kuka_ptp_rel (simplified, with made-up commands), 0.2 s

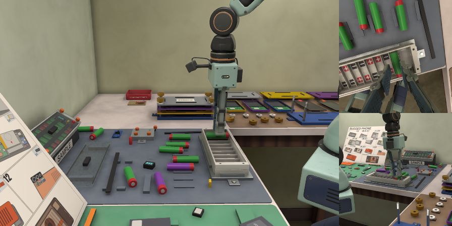R joints -3 2 14 132 -6 45 -19, 345 77 887, 3 -6 -100, 65 -75 7, 23. Torso joints 251. Base. Camera -9 705 1146, 62 -72 -30, -76 -65 0

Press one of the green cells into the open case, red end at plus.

PTP_REL {A1 0.65, A2 0.09, A3 -0.69, A4 -0.39, A5 2.27, A6 0.50, A7 -2.79}
